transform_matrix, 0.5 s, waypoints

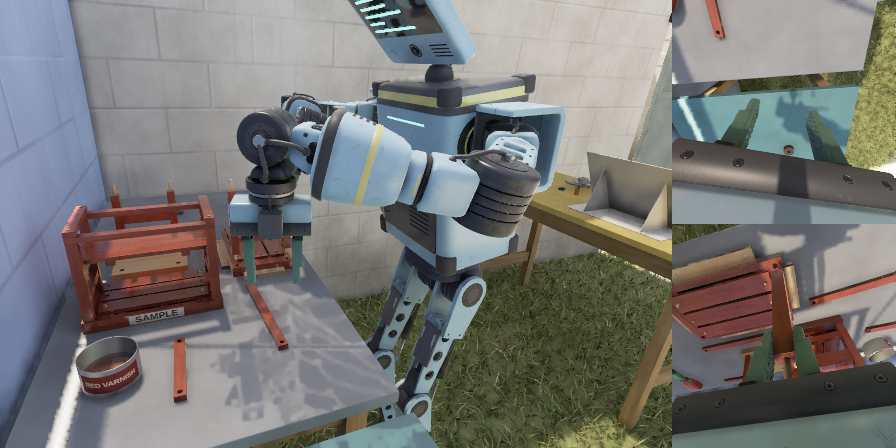R 359 -187 1061, 34 1 -94, 2 100 1, 22. L 531 343 1105, 0 1 -100, -95 31 0, 56. Base. Camera 657 859 1402, -37 -85 -37, -92 39 4
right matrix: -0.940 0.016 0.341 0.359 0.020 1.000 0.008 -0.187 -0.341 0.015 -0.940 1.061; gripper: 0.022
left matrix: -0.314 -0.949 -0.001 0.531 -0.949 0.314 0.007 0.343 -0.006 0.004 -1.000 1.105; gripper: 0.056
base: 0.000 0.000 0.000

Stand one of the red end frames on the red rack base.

right matrix: -0.939 0.017 0.344 0.359 0.021 1.000 0.008 -0.187 -0.344 0.014 -0.939 1.055; gripper: 0.000
left matrix: -0.314 -0.949 -0.009 0.532 -0.949 0.314 0.007 0.343 -0.004 0.010 -1.000 1.106
